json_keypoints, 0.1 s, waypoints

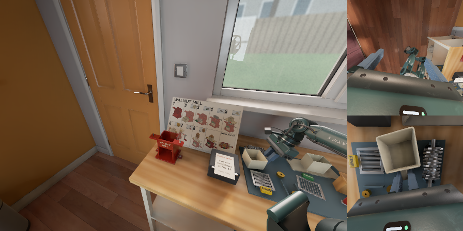R 316 -584 47, 16 29 -94, 88 -47 0, 15. L 268 469 427, 0 0 -100, 50 -87 0, 110. Base. Head -21 29. Camera 114 -33 498, 82 -32 -48, -36 -93 0
{"right": {"points": [297.6, -619.0, 160.3, 301.1, -576.3, 46.8, 331.6, -592.7, 46.9]}, "left": {"points": [267.4, 468.9, 546.6, 300.1, 412.5, 426.7, 235.4, 525.2, 426.5]}, "base": [0.0, 0.0, 0.000], "head": [-0.370, 0.498]}

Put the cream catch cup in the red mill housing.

{"right": {"points": [296.2, -608.1, 215.8, 305.0, -569.0, 101.7, 330.3, -586.1, 101.8]}, "left": {"points": [267.9, 470.0, 546.2, 299.9, 412.9, 426.4, 235.4, 525.8, 425.9]}, "head": [-0.365, 0.497]}
